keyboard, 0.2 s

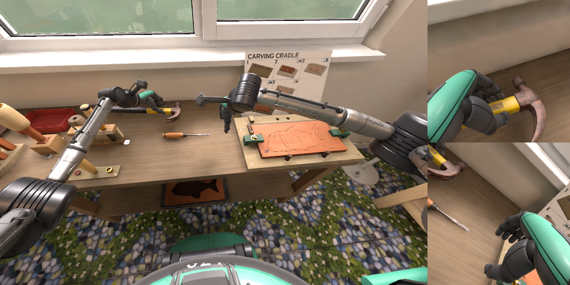R 47 376 381, -1 100 1, -12 -1 99, 55, tips 15 12 125, 21 82 125, 4 82 125, -13 82 122, -27 84 109. L -228 438 525, 48 87 10, 9 6 -99, 22, tips 15 -30 124, 21 -66 126, 4 -66 127, -13 -65 122, -28 -64 110. Base. Head -6 44. Camera 500, 1 79 61, 100 -2 0

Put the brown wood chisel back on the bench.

R> x1 L> d2 f15 w10 x15 thumb 0 2 1 little 1 1 -1
